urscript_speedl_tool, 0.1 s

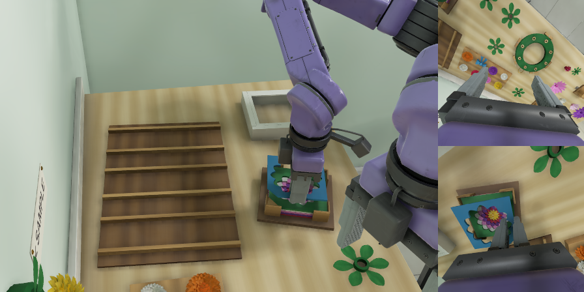R 172 681 662, 0 100 0, -7 0 -100, 15. L 188 433 316, 0 100 0, 55 0 -84, 94. Base. Camera 747, 3 66 75, 100 -4 0

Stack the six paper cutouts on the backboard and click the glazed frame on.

speedl(in_tool([0.003, 0.001, 0.011, 0.00, 0.00, 0.00]), a=5) # right
rq_move(222) # right
speedl(in_tool([0.000, 0.000, 0.000, 0.00, 0.00, 0.00]), a=5) # left
rq_move(0) # left
set_base([0.000, 0.000, 0.00])
